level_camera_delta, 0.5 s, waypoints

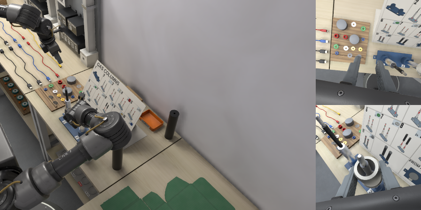R -243 1056 940, -8 64 76, 99 0 11, 43. L -381 923 1152, 21 97 15, 59 0 -81, 32. Camera 1255, 9 72 69, 99 -13 0

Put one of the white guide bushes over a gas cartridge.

R500576500499500501490 L500500500
